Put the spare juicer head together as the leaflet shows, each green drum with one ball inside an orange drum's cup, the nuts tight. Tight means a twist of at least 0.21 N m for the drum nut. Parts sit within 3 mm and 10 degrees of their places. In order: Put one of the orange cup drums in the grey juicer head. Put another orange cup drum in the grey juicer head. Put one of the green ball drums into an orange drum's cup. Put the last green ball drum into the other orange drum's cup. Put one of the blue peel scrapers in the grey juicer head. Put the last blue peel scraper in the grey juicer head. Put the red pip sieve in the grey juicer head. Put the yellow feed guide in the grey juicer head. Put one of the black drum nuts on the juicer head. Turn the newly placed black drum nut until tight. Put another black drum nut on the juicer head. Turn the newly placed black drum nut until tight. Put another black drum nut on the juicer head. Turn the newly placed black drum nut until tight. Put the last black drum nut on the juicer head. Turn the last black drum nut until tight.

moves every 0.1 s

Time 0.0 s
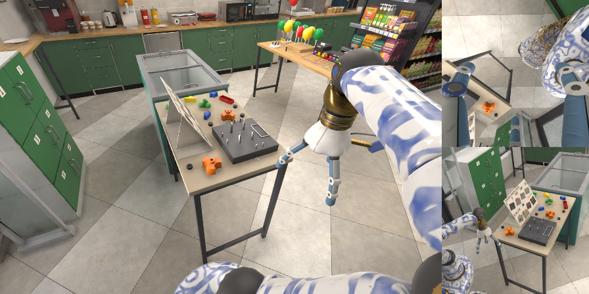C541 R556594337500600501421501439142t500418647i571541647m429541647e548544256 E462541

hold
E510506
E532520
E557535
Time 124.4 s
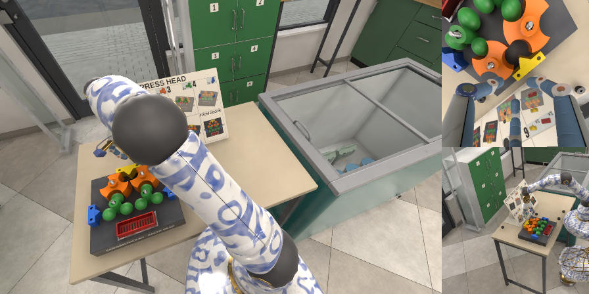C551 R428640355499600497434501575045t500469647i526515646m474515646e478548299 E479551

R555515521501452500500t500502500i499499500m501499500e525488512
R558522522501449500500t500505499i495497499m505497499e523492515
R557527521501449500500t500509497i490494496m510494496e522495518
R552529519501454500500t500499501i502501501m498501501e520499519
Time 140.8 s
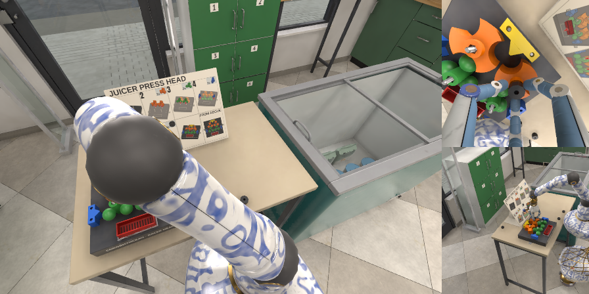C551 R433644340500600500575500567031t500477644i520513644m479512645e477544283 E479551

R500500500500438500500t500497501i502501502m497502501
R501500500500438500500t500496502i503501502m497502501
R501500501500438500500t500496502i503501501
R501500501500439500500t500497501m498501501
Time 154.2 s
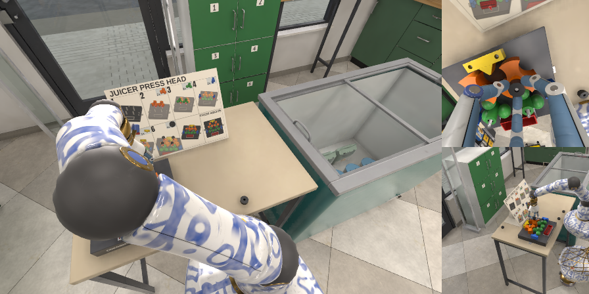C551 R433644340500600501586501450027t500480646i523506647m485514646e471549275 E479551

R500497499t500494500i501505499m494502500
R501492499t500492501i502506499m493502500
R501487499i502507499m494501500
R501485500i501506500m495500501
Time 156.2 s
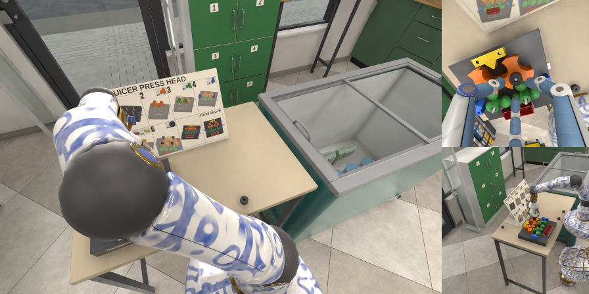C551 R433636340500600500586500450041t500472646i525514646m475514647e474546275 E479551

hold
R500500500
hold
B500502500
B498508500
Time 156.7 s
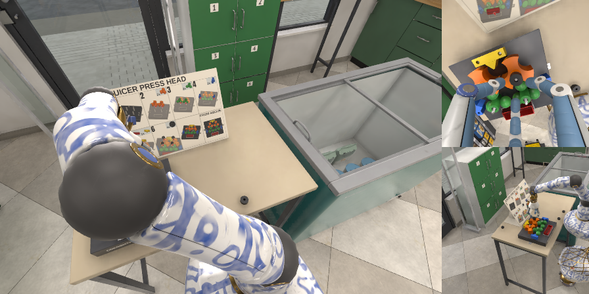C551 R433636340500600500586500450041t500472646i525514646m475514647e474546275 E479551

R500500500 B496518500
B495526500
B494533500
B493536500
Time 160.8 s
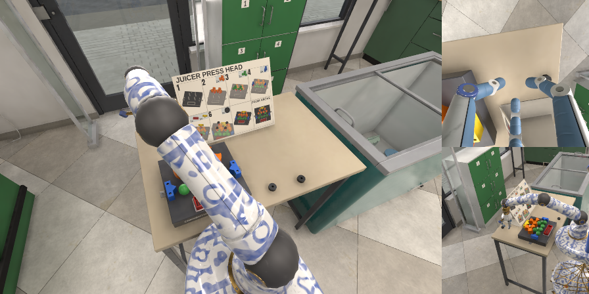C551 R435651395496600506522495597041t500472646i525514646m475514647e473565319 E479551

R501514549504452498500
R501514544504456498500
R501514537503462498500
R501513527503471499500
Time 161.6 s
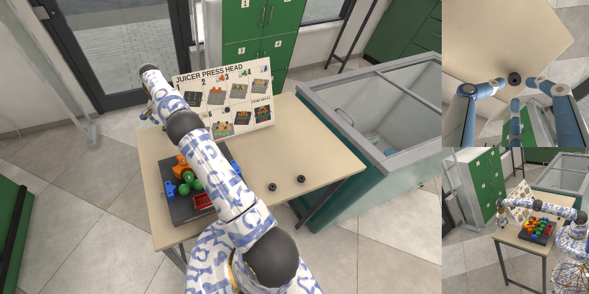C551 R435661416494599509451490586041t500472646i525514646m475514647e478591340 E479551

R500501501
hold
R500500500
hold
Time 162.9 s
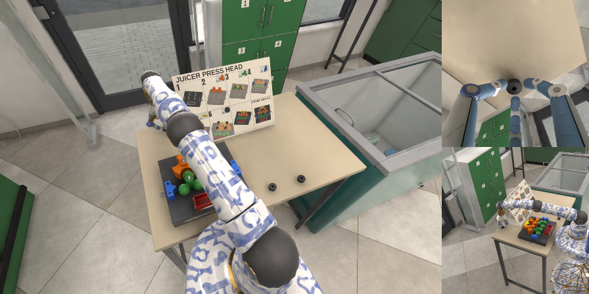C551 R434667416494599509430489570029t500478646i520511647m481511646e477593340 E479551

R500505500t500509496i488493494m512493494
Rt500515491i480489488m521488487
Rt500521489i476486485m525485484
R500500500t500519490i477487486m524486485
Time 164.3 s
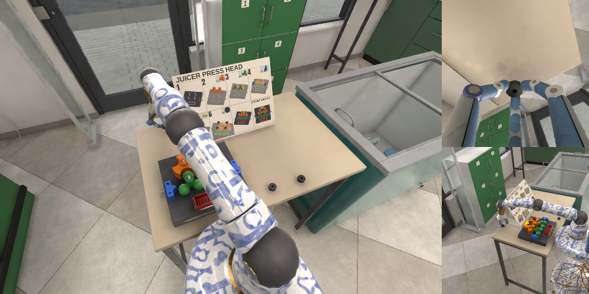C551 R435662415494599509426489566022t500480645i516509645m484510645e478588338 E479551

R513465476499472497500
R518465468499463496500
R521469461499454495500i479487487m521484486
R523473456499448495500
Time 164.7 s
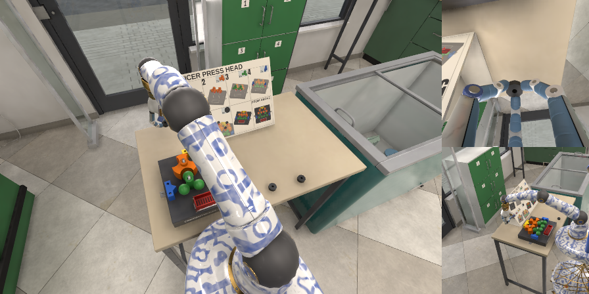C551 R440650404494600507405492530022t500480645i516509645m484510645e483565329 E479551

R525478454499446495500
R526481452499444496500
R525486452498444496500e527465472
R525489453497444496500e525471473
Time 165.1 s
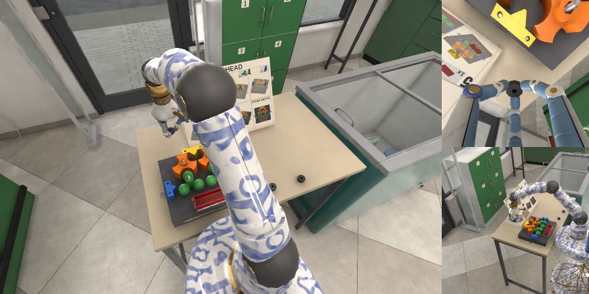C551 R452640382496600504416499445022t500479646i516509645m484509645e495547316 E479551

R524492453497444497500
R524494454497446498500
R522496457497450499500
R519497463497456499500
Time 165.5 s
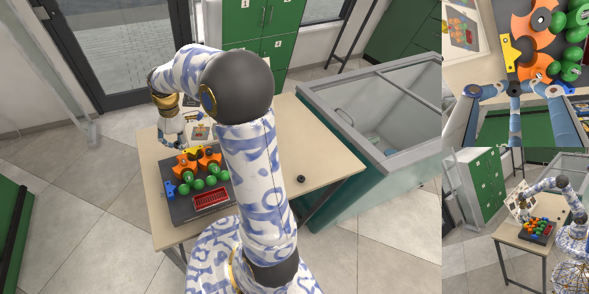C551 R461638363498600499479499402022t500479646i516509645m484509645e506538305 E479551

R514499472498466499500
R510500480498476499500t500520490
R506500489499486500500
R503501495499494500500
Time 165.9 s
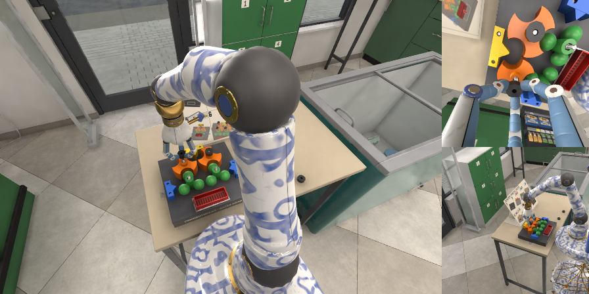C551 R466637354499600497516498401022t500479646i516509645m484509645e510535299 E479551

R501501499499498500500
R500501500i480487488m521484486
hold
hold
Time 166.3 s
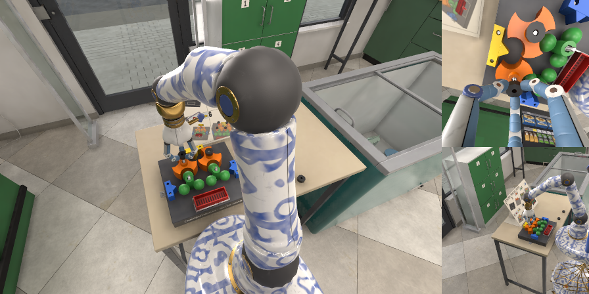C551 R466638353499600497518497402023t500479646i516509645m484509645e510535300 E479551

hold
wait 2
R500502499502500500500
R500504498504500500500
R500504498
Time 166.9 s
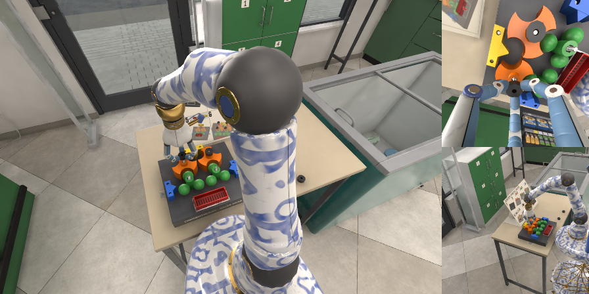C551 R466639353499600499518499402023t500479646i516509645m484509645e510534299 E479551

R500504499
R500506501
R500508500
R500508500
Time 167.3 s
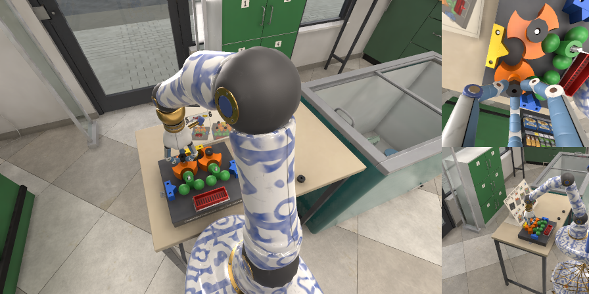C551 R466641353499600500518500402023t500479646i516509645m484509645e510535299 E479551

R500506500
R500504500
Rt500521489i480486488m520484486
hold
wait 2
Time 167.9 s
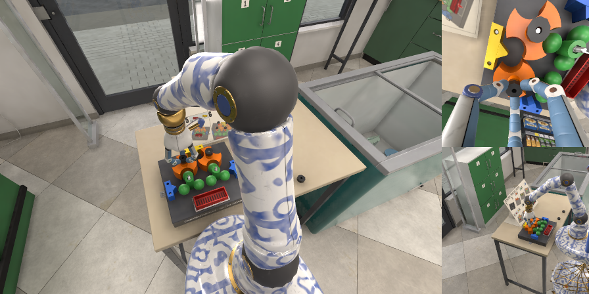C551 R466643353499600500518500402022t500479646i517508645m484508645e509535300 E479551

R499500500500507499500t500528483i472483480m527480479
R499500500500515499500t500529482i471482478m529480477
R499500500500529500500m529479477
R499500501501542500500m528479477
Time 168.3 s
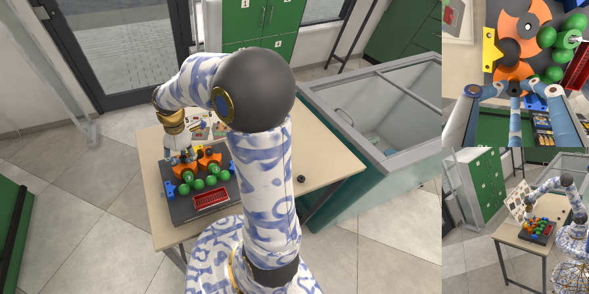C551 R466643353500600500496500400022t500479646i517507645m485509644e509535300 E479551

R499500501501553500500
R499500501501559500500
R499500501500561500500t500530481i470483478m527478477
R500500502500561500500
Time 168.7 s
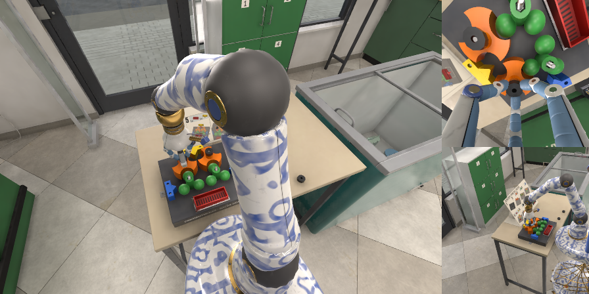C551 R466643353500600500425500434022t500479646i517507645m486509644e507535299 E479551

R500500502500562500500
R500500502501563500500
R501500502500563500500
R501500501500562500500e492500495
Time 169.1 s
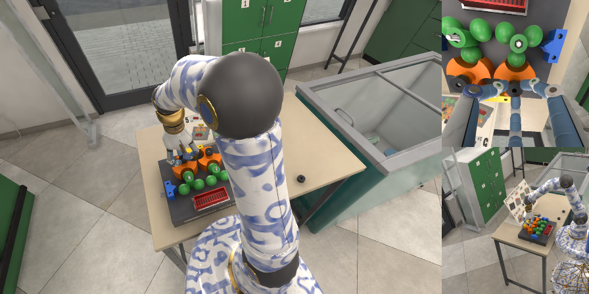C551 R466643354500600500400500507022t500479646i517508645m486509644e505535298 E479551

R501500501500562500500
R501500501500561500500t500529482i470483479m526477478
R502500500500561500500
R502500500500562499500
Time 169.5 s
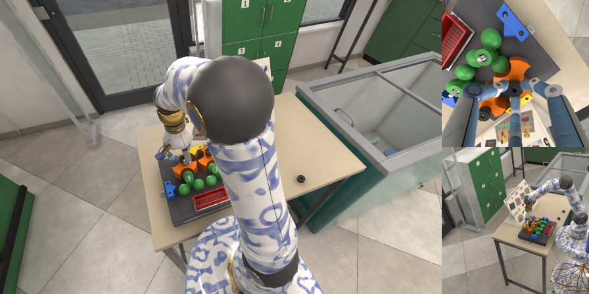C551 R466643354499600500451500587022t500479646i517508645m485509644e502536296 E479551

R502500500500563500500
R502500499500562500500
R501500499500562500500
R501500498500562500500
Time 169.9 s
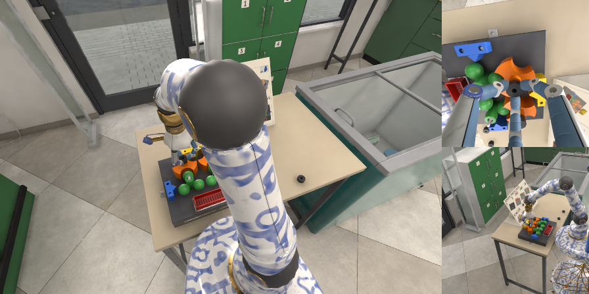C551 R467643354500600500539500592022t500479646i517508645m485508644e500536294 E479551

R501500498500562500500
R500500498500562500500e490502493
R500500498500562500500
R499499498500561500500
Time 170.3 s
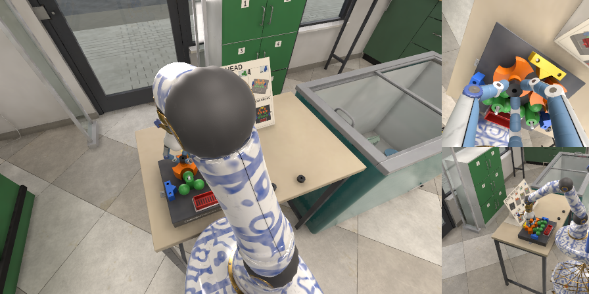C551 R467643354500600500596500528022t500479646i517508645m485508644e497536292 E479551

R499499498500557500500
R499500498500551500500t500523487i477487486m522484485
R499500498500536500500t500508496i492495496m507493496
R499499499500521500500t500499500i500500501m499500500
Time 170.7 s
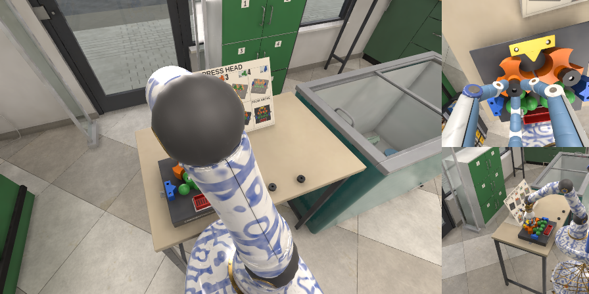C551 R467643353500600500591500459022t500479646i517508645m485509645e494537290 E479551

R499500499500503501500t500499500i500501500
R499500500500486501500t500499500i500501500m498500500
R500500500500466500500t500498500i501501499m498500500
R500500501500451500500t500495500i504502499m494503500
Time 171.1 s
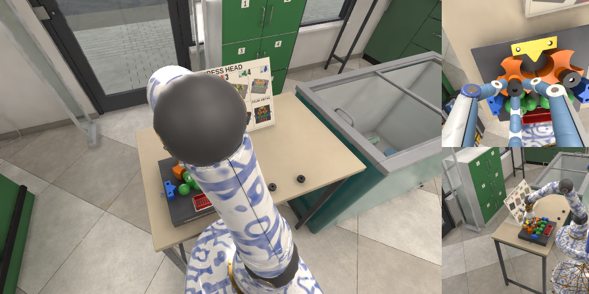C551 R467643353500600500597500474028t500476646i520511646m483510645e495536290 E479551

R500500501500443500500t500494500i505503500m493504501
R500500502500439500500t500496500i505504500
R500499501500438500500i503503501
R500499501500438500500m498501501
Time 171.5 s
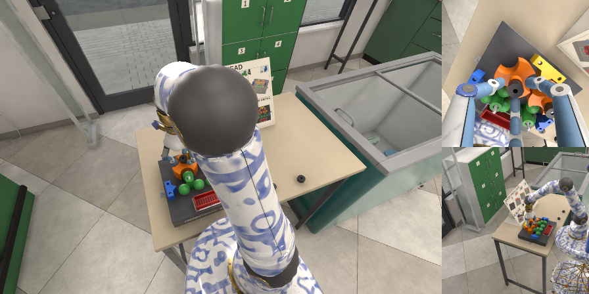C551 R467643354500600500583500556040t500471646i524514646m477513646e498536293 E479551

R500500501500438500500
R500500501500438500500m499501501
R500500500499438500500
R500500500500439500500
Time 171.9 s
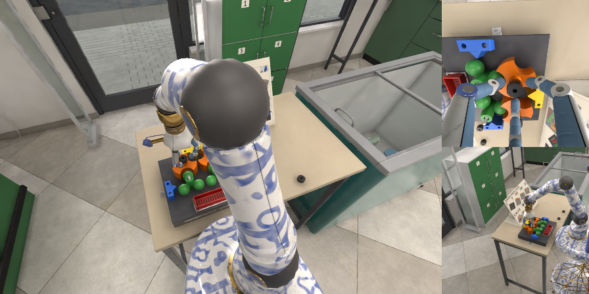C551 R466643354500600500519500598042t500471646i525515646m476514647e501535295 E479551

R499500500500438500500
R500500500500438500500
R500500500500438500500
R500500500500438500500
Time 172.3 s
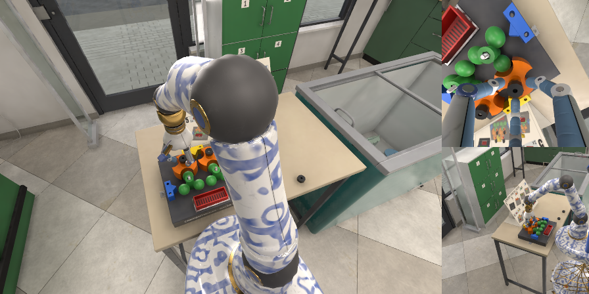C551 R466643354499600500427499569042t500471646i525515646m475514647e504535297 E479551

R500500499500438499500
R500500499500438499500
R500500500499438500500
R501500500499438500500e502500502
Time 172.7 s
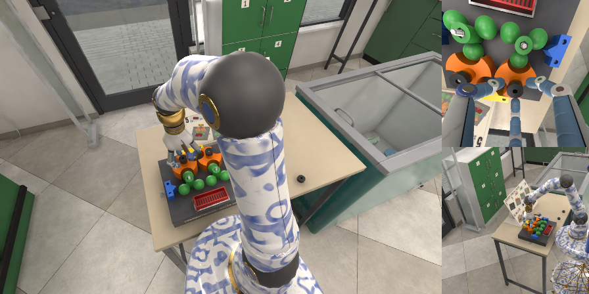C551 R466643354500600500401500486042t500471646i525515646m475514647e506535298 E479551

R501500500500438500500
R500499500500438500500t500501501i498499500m503498500
R500499500500440500500t500507501i493496500m505497500
R501500500500444500500t500510500i491495500
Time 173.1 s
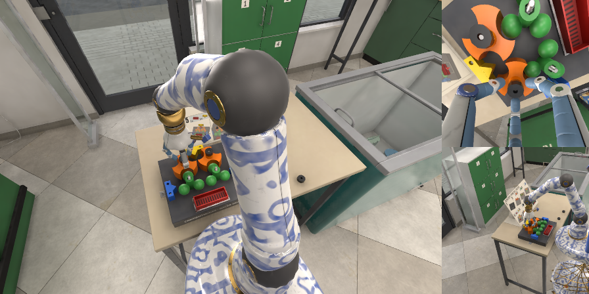C551 R466643354500600500448500415038t500473647i523514646m477513647e507535299 E479551

R500500500500457500500t500506500i496498500m505497500
R500500500500474500500t500505500i496497500m505497500
R500500500500495500500t500505498i494496497m507496497
R500500500500514500500t500514493i483490490m517490490
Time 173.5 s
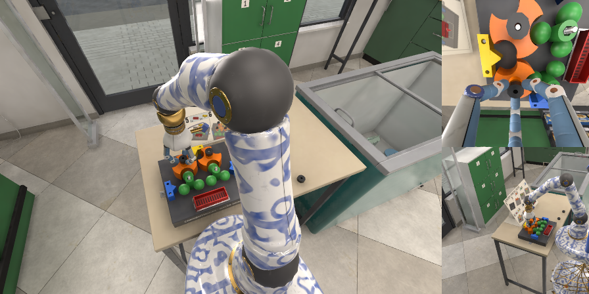C551 R466643354500600500486500401026t500479647i518510647m482510647e508535300 E479551

R500500500500534500500t500516492i481489489m519489489
R500499500500549500500t500513493i483492491m515490491
R500499500501558500500t500514493i482492490m516489490
R500499500501560500500t500516492i479491488m519487488
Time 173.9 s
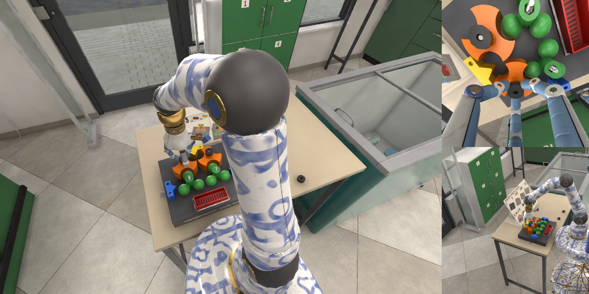C551 R466643354500600500430500428023t500481646i517509646m484511646e507535299 E479551

R500499500500561500500t500519490i475489485m522485485
R500499500500562500500t500520489i474488483m523484483
R500499500500562500500
R500498500500563500500
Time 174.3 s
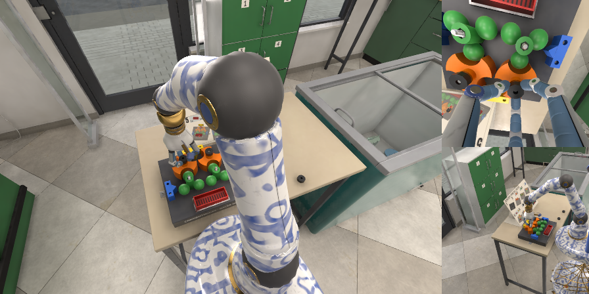C551 R466644353500600500400500509022t500481646i517508645m484510645e505535298 E479551

R500498500500563500500t500520489i473488483m524483483
R500498500501562500500t500521488i472488482m525483482
R500498500501562500500e493500493
R500498500500562500500
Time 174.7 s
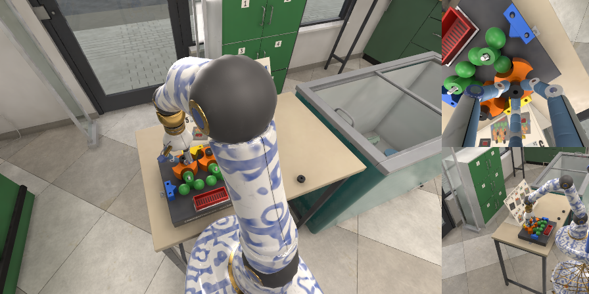C551 R466644353500600500436500577022t500481645i517508645m484510646e503535296 E479551

R500498500500562500500
R500498500501563500500
R500498500501562500500
R500498500500562500500
